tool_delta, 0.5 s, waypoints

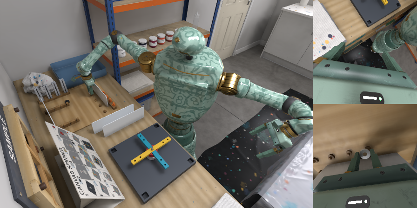R -436 877 1045, 0 100 1, -63 -1 78, 31. L 464 660 472, -56 83 8, 13 -1 99, 110. Base. Camera 934, 3 68 73, 100 -4 0

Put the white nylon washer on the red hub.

R559330452500500477494 L500500500 B500500500
